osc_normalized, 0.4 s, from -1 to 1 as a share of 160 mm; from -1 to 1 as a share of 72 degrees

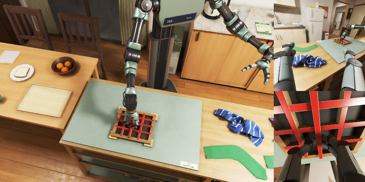R 589 -476 51, 18 -4 -98, 53 85 6, 5, tips 0 -12 145, 12 10 146, -12 11 146. L 590 347 283, 52 -85 -11, -85 -52 1, 126, tips 0 75 145, 12 -74 147, -12 -74 147. Base. Camera 1222 -636 1290, -58 18 -80, 29 96 0

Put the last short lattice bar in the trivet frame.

[0.001, 0.005, -0.029, -0.004, 0.004, 0.000, 1.00, 0.000, 0.000, 0.000, 0.000, 0.000, 0.000, 0.000, 0.000, 0.000, 0.000, 0.000, 0.000, 0.000, 0.000, 0.000, -1.00, 0.000, 0.000, 0.000, 0.000, 0.000, 0.000, 0.000, 0.000, 0.000, 0.000, 0.000, 0.000]
